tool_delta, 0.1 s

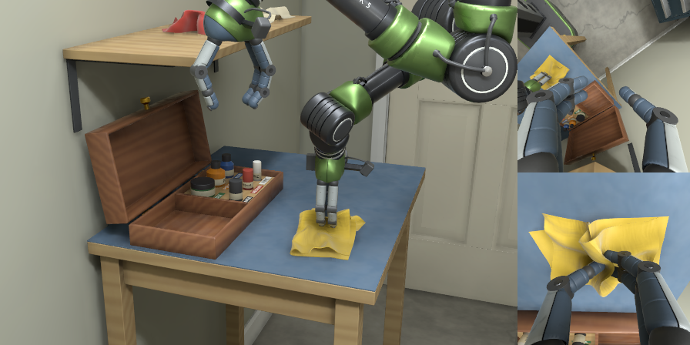R 137 520 1203, 0 100 0, -22 -1 -98, 0, tips 0 -6 142, 12 9 145, -12 8 145. L -41 218 959, -5 100 2, -89 -3 -45, 45, tips 0 31 146, 12 -30 146, -12 -31 146. Base. Camera 559, 0 33 94, 100 0 0

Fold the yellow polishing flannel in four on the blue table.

R500501495500500499501t500520488i500482491m500483492 L500500500500500500501t500500500i500500500m500500500
